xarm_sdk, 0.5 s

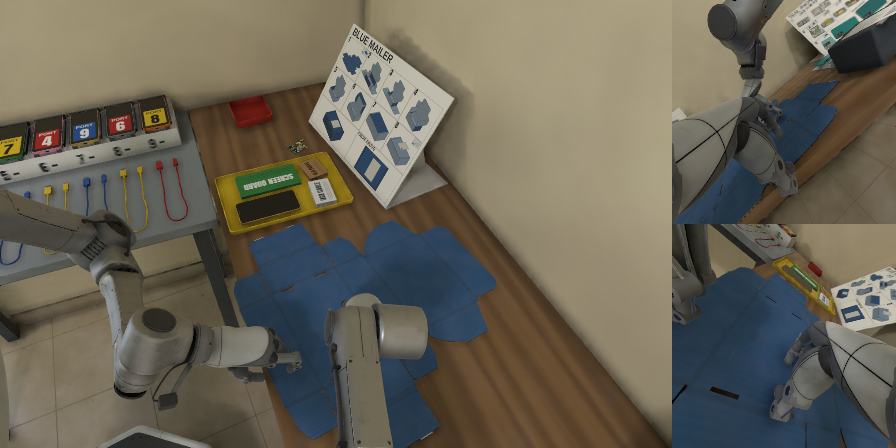R 616 -58 3, 1 0 -100, 18 98 0, 23, tips 15 21 119, 18 73 120, 7 47 78, -10 44 70. L 452 -54 25, 32 -12 -94, -87 34 -34, 27, tips 15 -21 122, 17 -81 123, 6 -47 80, -11 -44 71. Base. Camera 372 -407 795, 34 59 -74, 86 -50 -1
right.set_servo_cartesian([616.0, -57.6, 3.1, 179.8, 0.4, 169.7])
right.set_gripper_position(189)
right.move_thumb(15.1, 20.8, 119.4)
right.move_index(17.9, 73.3, 120.2)
right.move_middle(6.5, 47.0, 78.5)
right.move_ring(-10.4, 43.5, 70.0)
left.set_servo_cartesian([451.6, -54.1, 24.7, -159.9, 0.4, -111.3])
left.set_gripper_position(218)
left.move_thumb(14.8, -21.0, 122.3)
left.move_index(16.6, -80.5, 123.1)
left.move_middle(6.5, -47.0, 80.3)
left.move_ring(-10.7, -43.6, 71.4)
base.move(0.0, 0.0, 0.0)

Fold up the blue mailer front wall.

right.set_servo_cartesian([613.3, -57.4, -15.8, 179.1, 0.0, 169.8])
right.set_gripper_position(209)
right.move_thumb(15.0, 22.0, 122.4)
right.move_index(17.2, 79.0, 123.1)
right.move_middle(6.5, 47.0, 78.6)
right.move_ring(-10.4, 43.3, 69.2)
left.set_servo_cartesian([453.3, -53.8, 12.7, -159.9, 0.4, -111.3])
left.set_gripper_position(217)
left.move_thumb(14.9, -20.8, 122.3)
left.move_index(16.5, -80.7, 123.1)
left.move_middle(6.5, -46.9, 79.6)
left.move_ring(-10.7, -43.8, 71.3)
base.move(0.0, 0.1, 0.0)
